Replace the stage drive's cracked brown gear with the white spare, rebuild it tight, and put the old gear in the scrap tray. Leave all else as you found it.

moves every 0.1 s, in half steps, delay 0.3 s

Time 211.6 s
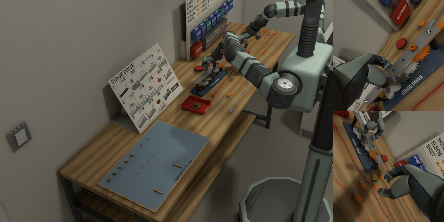C538 R589768725500600499404500527026t512520605i520559605m506558606r492534555e679702711 L543780696500600499578499438024t513479605i520443605m506443605r491464547e563712616

Li500499500m500499500
L500494496t500501500i500499500m500499500
L502478495500502500500t500503500i500497500m500497500
L502458495500510500500t500507500i500493500m500493500r500501502
L500446487500526500500i500494500r500501504
L499444474502544499500t500504500r500502505
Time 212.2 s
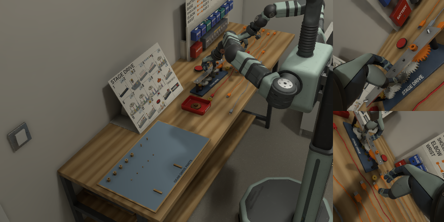C538 R589768725500600499404500527026t512520605i520559605m506558606r492534555e679702711 L543779696500600499578499438027t513481605i520441605m506441606r491464547e563712616

L500460453502552499500t500501500r500501505
L499476434502554499500r500501504e419478414
L501490422499554498500r500500503e424490406
L502496417499554498500e434498403
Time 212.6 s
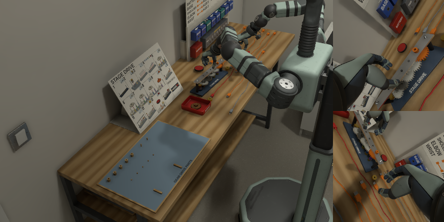C538 R589768725500600499404500527026t512520605i520559605m506558606r492534555e679702711 L543769693499600499565500424040t513487605i520435605m506435606r491466551e556704609

L503498414502556499500
L502498415502554499500
L500500420499550498500
L501500433499542498500
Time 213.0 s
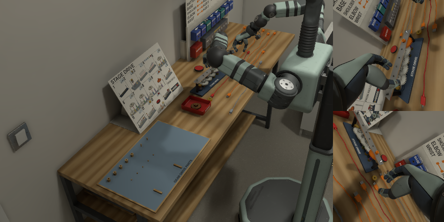C538 R588767724500600499404500527026t512520605i520559605m506558606r492534555e679702711 L542766678499600500530500405040t513487605i520435605m506434606r491466555e540700589

L501500460501526497500
hold
L501500497
hold
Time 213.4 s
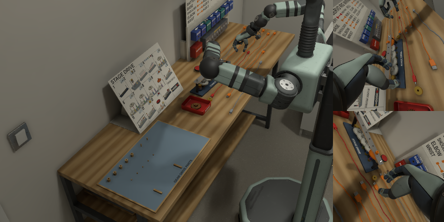C538 R589767724500600499404500527026t512520605i520559605m506558606r492534555e679703711 L542766662499600501494501400040t513487605i520435605m506434606r491466555e532700571

hold
hold
B500500503
B498500514
